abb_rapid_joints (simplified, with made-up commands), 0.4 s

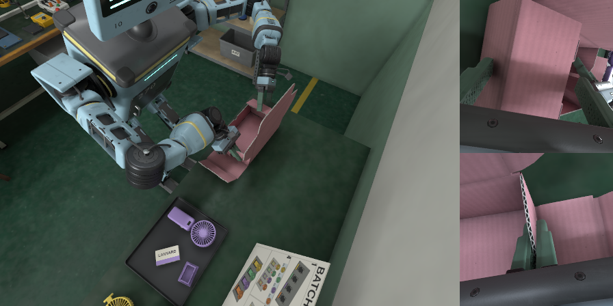R joints 121 16 -111 112 -141 80 -70, 528 -21 810, 67 1 -75, 0 -100 -2, 3. L joints 125 68 -104 120 97 -37 51, 505 201 882, 33 -61 -72, -4 -77 63, 100. Torso joints 352. Base. Camera 723 -425 1596, -26 44 -86, 84 55 2
T_ROB_R: MoveAbsJ [120.6,15.6,-110.8,112.4,-140.8,80.4,-70.3], v10, fine, tool0;
T_ROB_R: g_MoveTo 2.8;
T_ROB_L: MoveAbsJ [125.4,67.5,-104.5,119.6,97.2,-37.2,50.7], v10, fine, tool0;
T_ROB_L: g_MoveTo 100.4;
Set_torso [351.5];
Set_base [0.0,0.0,0.0];

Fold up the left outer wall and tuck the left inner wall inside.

T_ROB_R: MoveAbsJ [120.2,15.1,-111.6,112.0,-141.6,81.1,-69.9], v10, fine, tool0;
T_ROB_R: g_MoveTo 4.2;
T_ROB_L: MoveAbsJ [123.4,68.7,-102.8,118.1,104.8,-36.1,43.5], v20, fine, tool0;
T_ROB_L: g_MoveTo 100.1;
